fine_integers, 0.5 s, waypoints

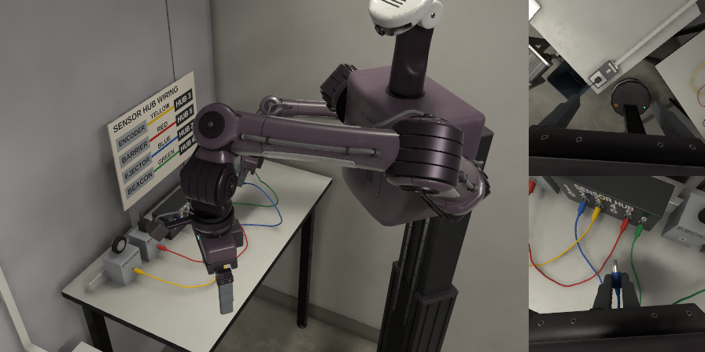R 274 -521 151, 32 -10 -94, -32 -95 -1, 13. L 527 227 500, 0 0 -100, 0 -100 0, 110. Base. Camera 652 844 1146, -27 -78 -57, -95 32 0
27407,-52050,15057,30062,-4893,5280,1257,52725,22660,49999,-31413,4,24,11000,0,0,0

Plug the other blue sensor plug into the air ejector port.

24339,-63930,8192,27743,-10737,4897,0,52721,22648,50003,-31420,2,6,11000,7,-15,5
